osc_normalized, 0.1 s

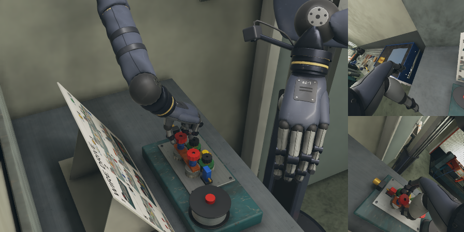R 253 -323 1003, 0 0 -100, -69 72 0, 35, tips 11 22 124, 25 71 125, 6 71 125, -9 41 57, -22 40 52. L 503 -78 1239, 0 0 -100, -100 0 0, 96, tips 15 12 123, 21 -106 124, 4 -106 125, -13 -107 122, -28 -104 102. Camera 1074 -126 1739, -76 -20 -62, -26 97 0

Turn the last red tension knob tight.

[0.002, 0.002, 0.003, -0.003, 0.001, -0.036, 0.47, 0.000, 0.000, 0.000, 0.000, 0.000, 0.000, 0.000, 0.000, 0.000, 0.000, 0.000, 0.000, 0.000, 0.000, 0.000, 0.000, 0.000, 0.000, 0.000, 0.000, 0.000, -1.00, 0.000, 0.000, 0.000, 0.000, 0.000, 0.000, 0.000, 0.000, 0.000, 0.000, 0.000, 0.000, 0.000, 0.000, 0.000]
